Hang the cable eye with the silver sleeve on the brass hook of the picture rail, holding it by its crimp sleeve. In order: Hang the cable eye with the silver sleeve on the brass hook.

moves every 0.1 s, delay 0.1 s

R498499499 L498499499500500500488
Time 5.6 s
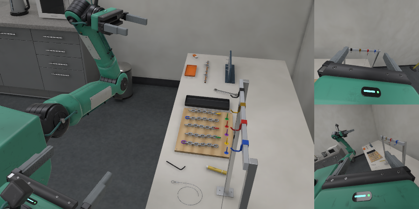C534 R467598348538507592591515462110e422668248 L485581476589507455456496410110e454662534

L500502499499500501500
L503507500497499503476
L507513501494498506500
L510519501491498508488
L512524501489498510500
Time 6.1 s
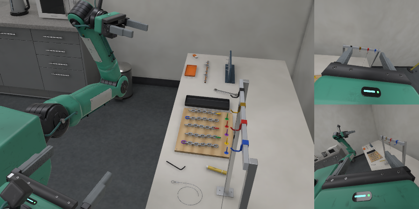C534 R467598348538507592591515462110e422668248 L489587476589510457458484411074e455667533

L514527502488497512488
L514529503487496512500
L512530503487496512488
L512530503487495512500
L512531503488495512488
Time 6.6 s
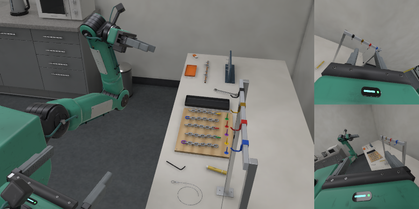C534 R468598348538507592591515462110e422668248 L497602478589519459470457415050e455678529

L511531503488495511500
L510532503487494511488e491526491
L509532504487494512500
L509532504488494512500
L509533504488493511500
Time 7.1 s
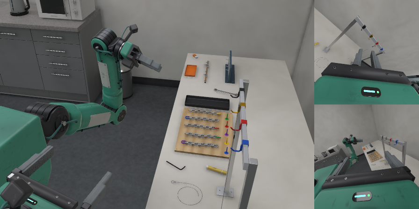C534 R467598348538507592591515462110e422668248 L504622480588530462493431428026e450695523

L508534504488493511500
L507534504488493511500
L507534504487492510500e482524489
L506535504488492510500e472520495
L505535505488492510500e473519494
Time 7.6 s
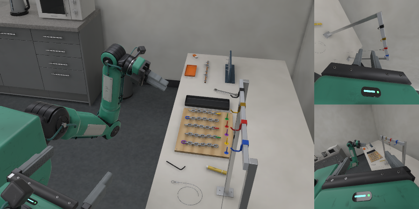C534 R468598348538507592591515462110e422668248 L510641483586539466517416448026e441709517

L505535505488492510500e479520489
L505536505488491510500
L505537504488491510500
L504536504488491510500
L503536505488490510500
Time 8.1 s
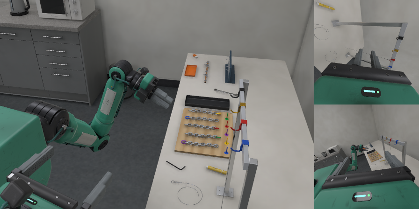C534 R468598348538507592591515462110e422668248 L514662485582547469541412474026e430721508

L502537505489490510500
L502537505489490509500
L503537505489489509500
L502537505489489509500
L502537505489489509500
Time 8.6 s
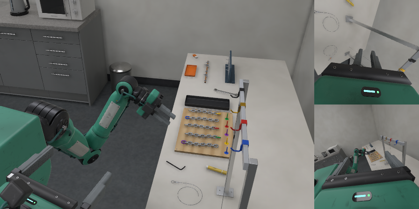C534 R467598348538507592591515462110e422668248 L516683488579556474558419503026e421730498

L502537504489489509500
L501537504489489508500
L501538505489488508500
L501537505489488508500
L500536504490488508500
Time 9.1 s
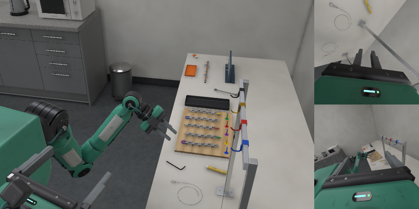C534 R467598348538507592591515462110e422668248 L518704491575563477566433533026e415737485

L500536504490487508500
L501537504490487508500
L501536503490487508500
L501536503490487508500
L500535504491487507500
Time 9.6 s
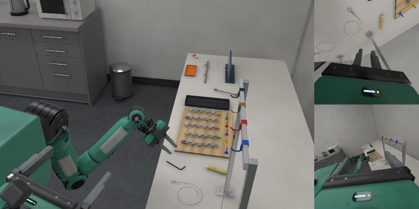C534 R467598348538507592591515462110e422668248 L519725493569570482564453561026e412742473

L500534504491486507500
L501534503491486507500
L501534502491486506500
L501533502491486506500
L501531502491485507500
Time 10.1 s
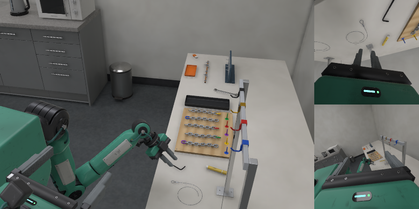C534 R467598348538507592591515462110e422668248 L521744495564575486549473583026e412745461

L502530502492485507500
L502530501492485506500
L502529501492485505500
L502525501493486505500
L503520500494488505500
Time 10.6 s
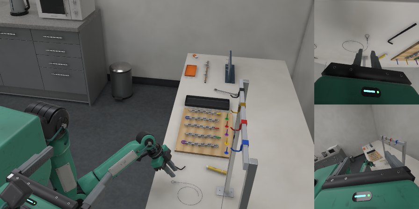C534 R467598348538507592591515462110e422668248 L523760496559580491526492596026e417746451

L502516500495491504500
L501511500496493502500
L500506500498495501500
L500503500
L500501500500499500500
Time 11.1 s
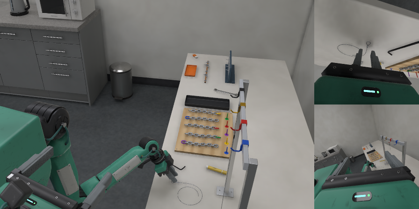C534 R467598348538507592591515462110e422668248 L524766496557582492514499599026e419746447

hold
hold
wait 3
L498498501
hold
hold
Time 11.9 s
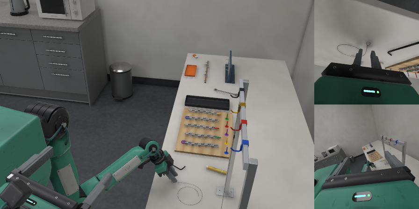C534 R467598348538507592591515462110e422668248 L524766496557582493514500599026e419746447

hold
L500500500
L502501500
L503502500
L503503500
L503503500
L502503500499499501500
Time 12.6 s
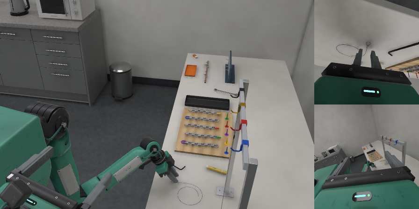C534 R467598348538507592591515462110e422668248 L525768496557582493514500599026e420746447

L502503500
L502504500
L501504500
L500504500
L499503500
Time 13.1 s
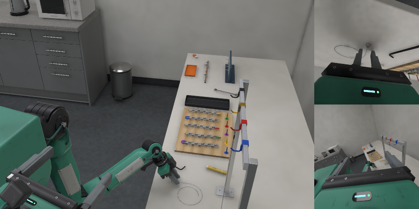C534 R467598348538507592591515462110e422668248 L527770496556583492513501599026e421746447

L499502500
L499502500
hold
L499501501
L499502501
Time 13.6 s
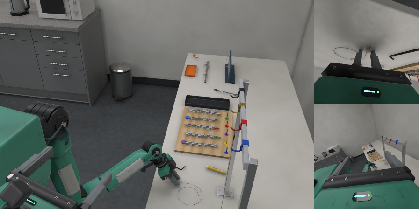C534 R467598348538507592591515462110e422668248 L527772496556583492513501599026e421746447

L499502500
L499499500
hold
hold
hold
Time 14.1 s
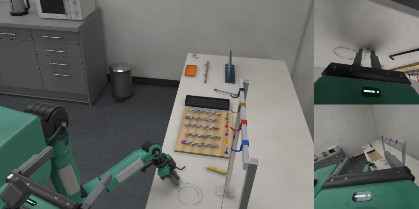C534 R467598348538507592591515462110e422668248 L527772496556583492513501599026e421746447

hold
hold
L500499501500500500474
hold
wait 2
L499498500
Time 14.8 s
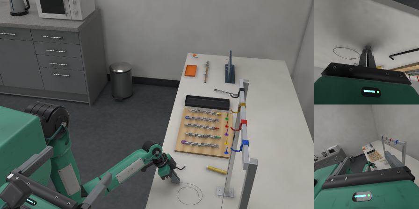C534 R467598348538507592591515462110e422668248 L527772496556583492513501599004e421746447

L499496500
L499492500
L499489500
L499490500
hold
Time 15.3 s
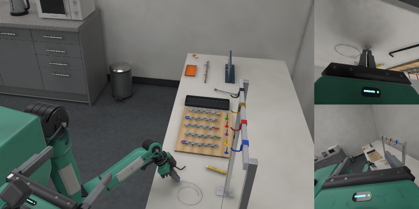C534 R467598348538507592591515462110e422668248 L527768496556583493513500599004e422746447

hold
hold
L500495499501503499500
L501490498503506499500
L501484497505509498500
